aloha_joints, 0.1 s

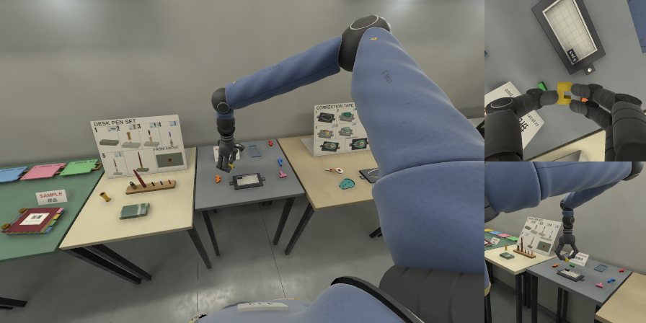R joints 109 25 -120 106 -64 10 26, 743 -86 846, 1 0 -100, -79 61 -1, 18, tips 0 -22 159, 15 18 160, -15 18 160. Torso joints 624. Camera 138 -22 1445, 71 -16 -68, -22 -98 0
[1.899, 0.436, -2.099, 1.842, -1.121, 0.169, 0.452, 0.12, 0.000, -0.022, 0.159, 0.015, 0.018, 0.160, -0.015, 0.018, 0.160, 0.624]

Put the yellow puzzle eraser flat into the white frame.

[1.889, 0.511, -2.081, 1.904, -1.157, 0.145, 0.741, 0.02, 0.000, -0.018, 0.156, 0.015, 0.015, 0.159, -0.015, 0.015, 0.159, 0.624]
